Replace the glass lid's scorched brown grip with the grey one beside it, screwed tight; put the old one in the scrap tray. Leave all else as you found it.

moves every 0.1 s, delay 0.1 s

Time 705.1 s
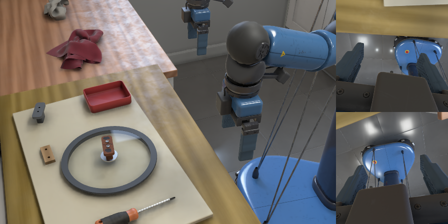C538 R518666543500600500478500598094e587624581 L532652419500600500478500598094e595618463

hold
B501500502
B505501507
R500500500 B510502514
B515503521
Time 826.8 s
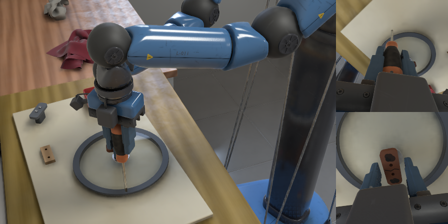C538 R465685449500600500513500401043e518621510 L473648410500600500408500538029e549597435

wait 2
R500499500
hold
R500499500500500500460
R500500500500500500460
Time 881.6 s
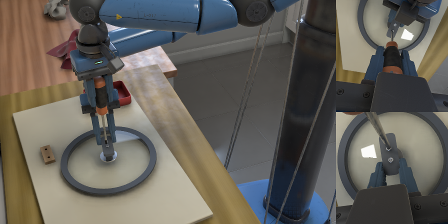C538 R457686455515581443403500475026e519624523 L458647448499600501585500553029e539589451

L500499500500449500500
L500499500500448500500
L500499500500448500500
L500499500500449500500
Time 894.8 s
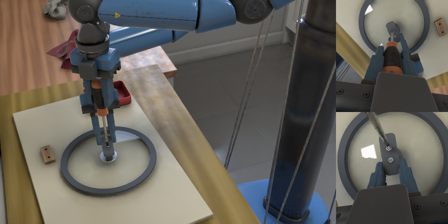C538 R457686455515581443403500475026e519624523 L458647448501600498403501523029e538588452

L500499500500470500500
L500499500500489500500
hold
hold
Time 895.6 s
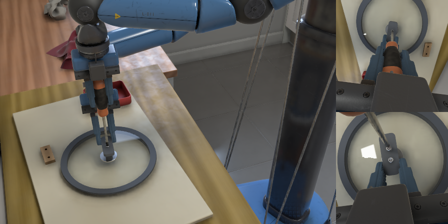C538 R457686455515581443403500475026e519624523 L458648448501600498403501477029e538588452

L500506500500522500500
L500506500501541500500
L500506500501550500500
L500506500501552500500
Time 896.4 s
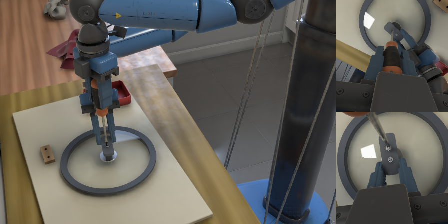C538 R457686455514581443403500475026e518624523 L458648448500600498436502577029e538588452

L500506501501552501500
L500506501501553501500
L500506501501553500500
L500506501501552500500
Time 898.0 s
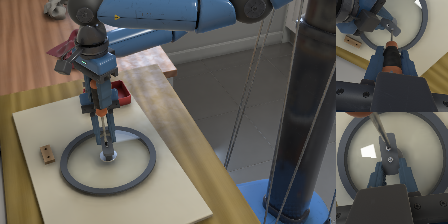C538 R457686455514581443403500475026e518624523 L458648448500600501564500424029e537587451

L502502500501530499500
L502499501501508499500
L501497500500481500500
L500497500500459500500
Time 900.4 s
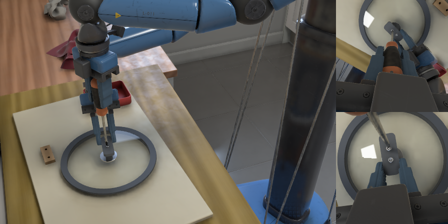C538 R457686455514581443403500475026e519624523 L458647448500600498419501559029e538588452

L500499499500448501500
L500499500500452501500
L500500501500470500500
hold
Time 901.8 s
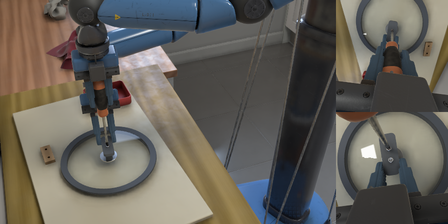C538 R457686455515581443403500475026e519624523 L458648448501600499402501479029e538587452

L500503499499550500500
L500503499499552500500
L500503499499552501500
L500503499500552501500
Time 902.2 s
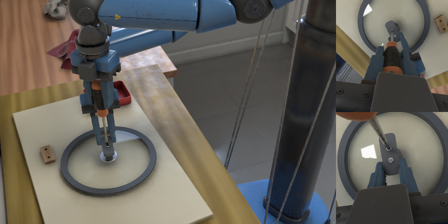C538 R457686455514581443403500475026e518624523 L458648448500600499411501546029e538588452

L500503499500553501500
L500503499499552501500
L499503500499552501500
L499502500499552501500
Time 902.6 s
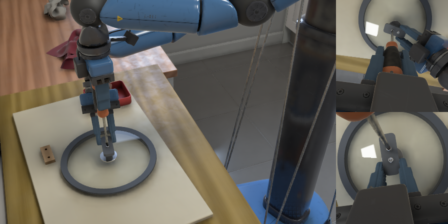C538 R457686455514581443403500475026e518624523 L458649448499600500470500595029e539589452

L499502500500552501500
L499502500500552501500
L499502500500552501500
L500502500500552501500
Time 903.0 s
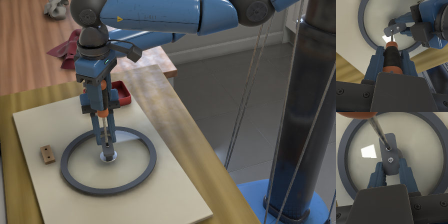C538 R457686455514581443403500475026e518624523 L458649448499600501546500589029e539589451

L500502501500552501500
L500502501500552501500
L500502501500552500500
L500502500501552500500
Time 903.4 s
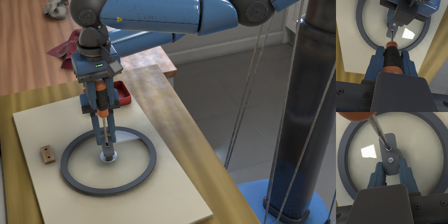C538 R457686455514581443403500475026e519624523 L458649448499600501595500531029e539589451

L500502500501552500500
L500502501500552500500
L501502501500553500500
L501502500501553500500
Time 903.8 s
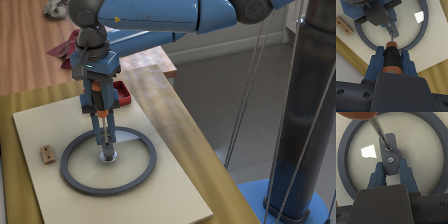C538 R457686455514581443403500475026e519624523 L458649448501600501589500455029e538587451

L501502500501552500500
L501501500500548500500
L501498501500530500500
L501495500500507500500
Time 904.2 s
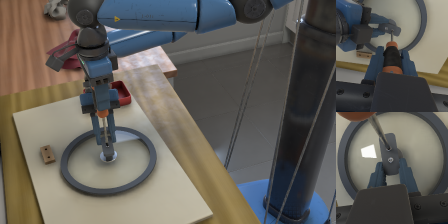C538 R457686455514581443403500475026e519624523 L458649448501600501533500405029e537587451

L500494501500480500500
L500497501500459499500
L500499500500450500500
L500499500500449500500
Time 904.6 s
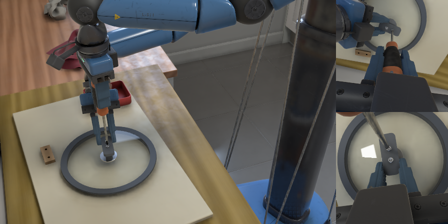C538 R457686455514581443403500475026e519624523 L458647448501600501553500415029e537587451

L500499500500449500500
L500499500500449500500
L500500500500448500500
L500500500500448500500
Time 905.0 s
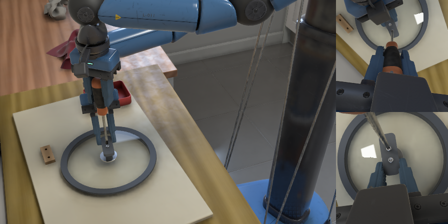C538 R457686455514581443403500475026e519624523 L458647448500600502597500477029e538588451

L500499500500449500500
L500499500500449500500
L500499500500448500500
L500499500500448500500
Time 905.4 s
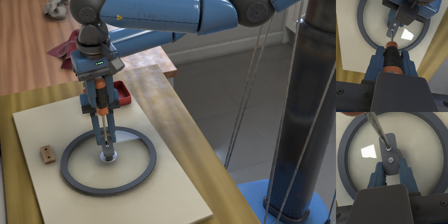C538 R457686455514581443403500475026e519624523 L458647448499600501585500553029e539589451

L500499500500449500500
L500499500500449500500
L500500500500448500500
L500500500500448500500
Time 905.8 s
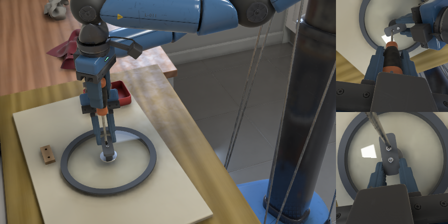C538 R457686455515581443403500475026e519624523 L458647448498600500523501597029e539589452

L500499500500449500500
L500499500500449500500
L500499500500448500500
L501499499500448500500
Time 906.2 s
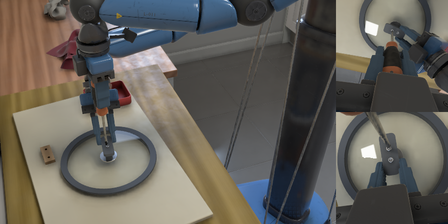C538 R457686455515581443403500475026e519624523 L458647448499600499448501585029e538589452

L501499499500448500500
L501500500500448500500
L500500500500449500500
L500499500500452500500
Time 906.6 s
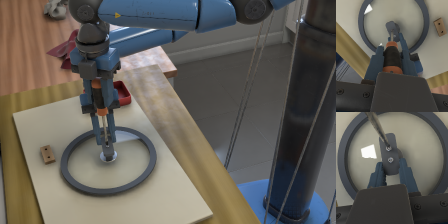C538 R457686455515581443403500475026e519624523 L458647448501600498403501522029e538588452

L500499500500470500500
hold
hold
L500499500500500500500
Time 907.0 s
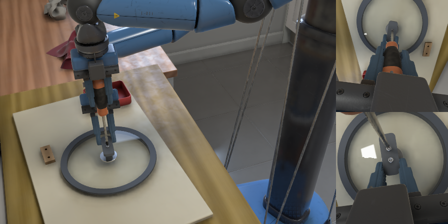C538 R457686455515581443403500475026e519624523 L458647448501600499403501477029e537587452

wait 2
L500501500
L500503500
L500503500
L500503500500503501500
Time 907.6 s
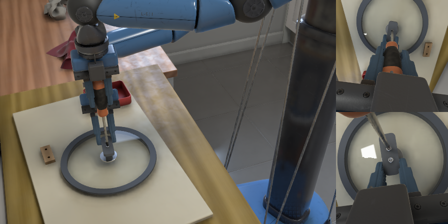C538 R457686455515581443403500475026e519624523 L458648448502600499403501477029e537587452

L500503500500521500500
L500502500499541500500
L500502500499550500500
L500502499500552501500
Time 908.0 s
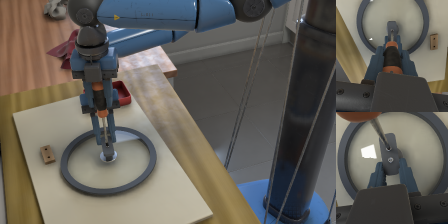C538 R457686455515581443403500475026e518624523 L458649448501600499400501508029e537587452

L500502499500552501500
L500502499500552501500
L499502500500552501500
L499502500499552501500
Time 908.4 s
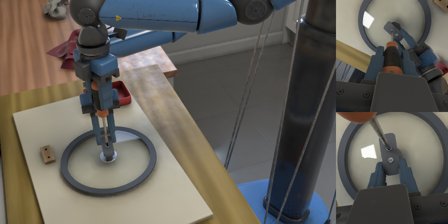C538 R457686455514581443403500475026e518624523 L458649448500600499435500576029e538588452

L499502500499552501500
L499502500500552501500
L499502500500552501500
L499502500500552501500
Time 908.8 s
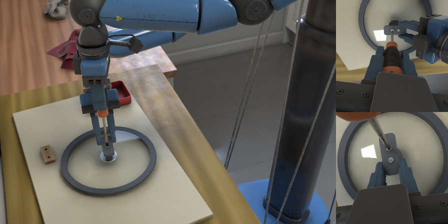C538 R457686455514581443403500475026e518624523 L458649448500600500508500600029e538588452

L499502500500552501500
L500502500500551501500
L500502500501552501500
L500502500501552501500
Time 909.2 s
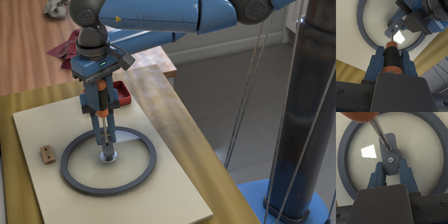C538 R457686455514581443403500475026e519624523 L458649448500600501576500565029e538588451

L500502501500552501500
L500502501500552501500
L500502501501552501500
L500502500501552501500
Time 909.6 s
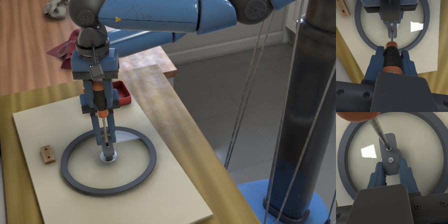C538 R457686455514581443403500475026e519624523 L458649448500600501600500492029e538588451

L500502501501552500500
L500502501501552500500
L500502501501552500500
L501501501501548501500
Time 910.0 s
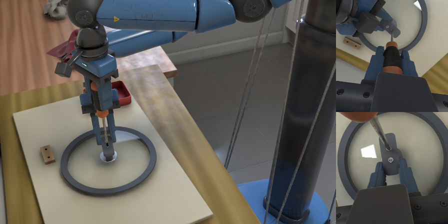C538 R457686455514581443403500475026e519624523 L458649448502600501565500424029e537587451

L501498501500530501500
L500494501500507500500
L500494500501480500500
L500497500501459500500
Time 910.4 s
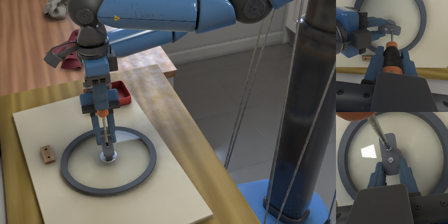C538 R457686455514581443403500475026e519624523 L458648448501600500526500403029e537587452

L500500500500451500500
L500499500499449500500
L501499500500448500500
L500499500500449500500
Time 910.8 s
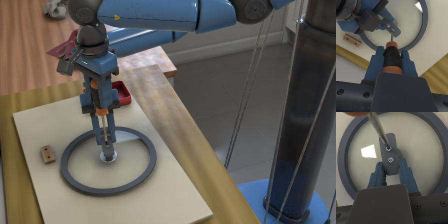C538 R457686455514581443403500475026e519624523 L458647448500600501582501442029e538588451

L500500500500449499500
L500500500500448500500
L500499500500448500500
L501499500500449500500
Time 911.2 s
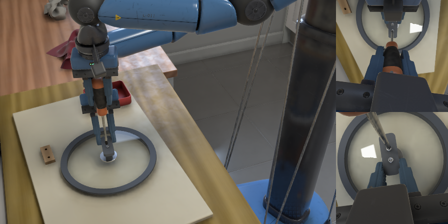C538 R457686455514581443403500475026e519624523 L458647448499600501599501517029e538589451

L500499500500449500500
L500500500500449500500
L500499500500448500500
L500499500500448500500
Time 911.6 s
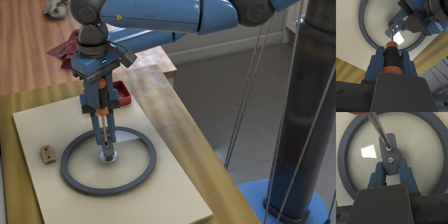C538 R457686455514581443403500475026e519624523 L458648448499600500558501581029e539589452

L500499500500449500500
L500499500500449500500
L501499500500448500500
L501499500500448500500
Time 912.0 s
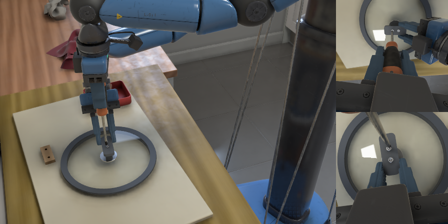C538 R457686455515581443403500475026e519624523 L458647448499600499484501599029e539589452

L500500500500448500500
L500499500500448500500
L501499500500449500500
L501500500500449500500
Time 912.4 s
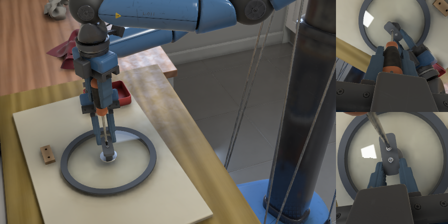C538 R457686455515581443403500475026e519624523 L458647448500600499418501558029e538588452

L501500500500448500500
L500499500500452500500
L500499500500470500500
hold
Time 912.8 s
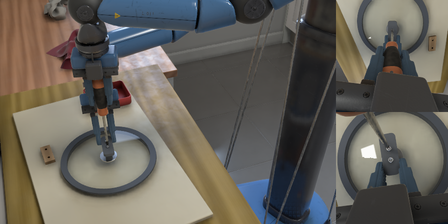C538 R457686455515581443403500475026e519624523 L458647448501600499401501486029e538588452

hold
hold
L500501499499500500500
L500504499
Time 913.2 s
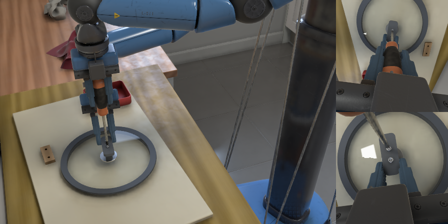C538 R457686455515581443403500475026e519624523 L458648448501600499403501477029e537587452

L500506500
L500507500500504501500
L500508500500523501500
L500508500501543501500
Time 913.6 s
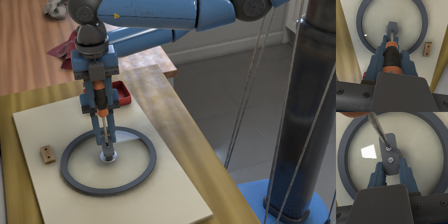C538 R457686455515581443403500475026e518624523 L458648448501600498401501483029e537587452

L500508499501552500500
L500508500501554500500
L500508500501555501500
L500508500501555501500
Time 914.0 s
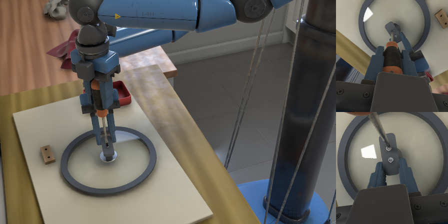C538 R457686455514581443403500475026e518624523 L458648448500600498418501557029e537587452

L500508500501555501500
L500508501500551501500
L500508501500532501500
L500508501500512500500
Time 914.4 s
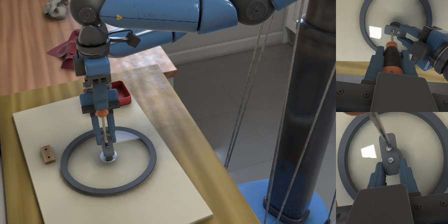C538 R457686455514581443403500475026e518624523 L458648448499600499479501598029e538588452

hold
L501508500
L501508500501500501500
hold
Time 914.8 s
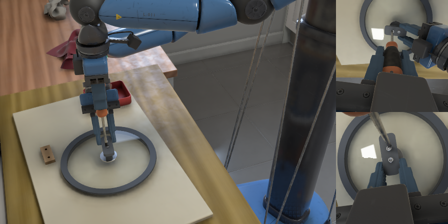C538 R457686455514581443403500475026e518624523 L458648448499600499484501599029e538588452

hold
L501508500501520500500
L501508501501539500500
L501508501501545500500
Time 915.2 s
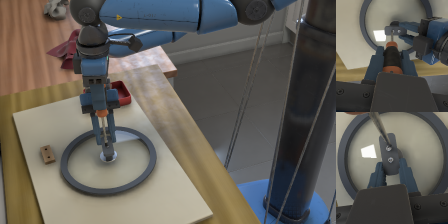C538 R457686455514581443403500475026e518624523 L458648448499600499503501600029e538588452

L501508501501543500500
L501508501501528500500
hold
hold
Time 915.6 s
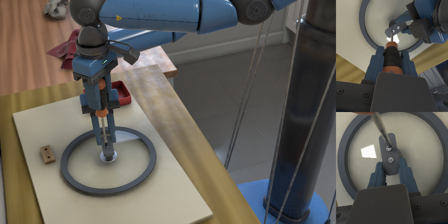C538 R457686455514581443403500475026e518624523 L458648448499600500550501586029e538588451

hold
L501508501501520500500
L501508501501539500500
L502508501501545500500
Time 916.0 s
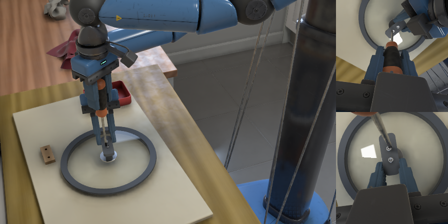C538 R457686455514581443403500475026e518624523 L458648448499600500567501574029e538588451

L502508501501543500500
L502508500501528500500
hold
hold
